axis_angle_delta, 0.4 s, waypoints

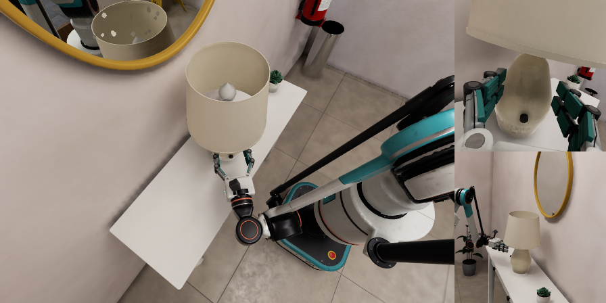R 552 221 959, 69 -73 -2, -73 -69 0, 87. Camera 405 489 1572, 23 -38 -89, -83 -55 2

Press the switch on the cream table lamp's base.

position: -1.9 1.5 -3.1; rotation: 0.71 0.70 0.11 16.2; gripper: 1.9
